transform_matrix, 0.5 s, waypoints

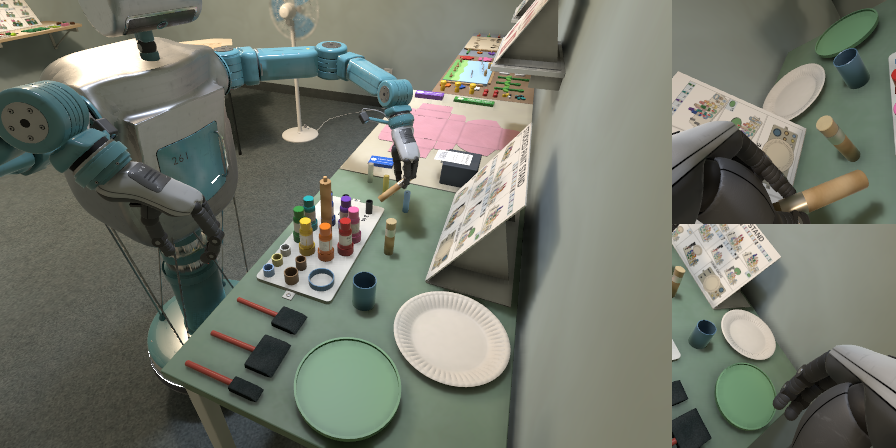R 485 -333 1075, 0 0 -100, 92 38 0, 41, tips 15 19 124, 21 75 126, 4 75 125. L 619 241 909, 0 0 -100, -74 68 0, 6, tips 15 -32 124, 16 -61 126, 7 -45 64. Base. Camera 854 -592 1419, -37 71 -61, 89 45 -1
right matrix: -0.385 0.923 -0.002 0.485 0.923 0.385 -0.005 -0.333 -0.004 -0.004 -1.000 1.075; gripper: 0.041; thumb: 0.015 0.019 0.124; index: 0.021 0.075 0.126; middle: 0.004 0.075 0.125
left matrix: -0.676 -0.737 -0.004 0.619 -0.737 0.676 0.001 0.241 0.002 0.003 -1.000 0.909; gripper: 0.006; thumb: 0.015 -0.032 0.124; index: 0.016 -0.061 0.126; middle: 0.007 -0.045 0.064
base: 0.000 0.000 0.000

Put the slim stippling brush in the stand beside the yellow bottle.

right matrix: -0.385 0.923 -0.002 0.485 0.923 0.385 -0.004 -0.333 -0.003 -0.004 -1.000 1.074; middle: 0.004 0.074 0.125
left matrix: -0.796 -0.488 0.358 0.568 -0.446 0.873 0.198 0.077 -0.409 -0.002 -0.913 0.999; gripper: 0.000; thumb: 0.016 -0.039 0.123; index: 0.017 -0.054 0.124; middle: 0.007 -0.045 0.065
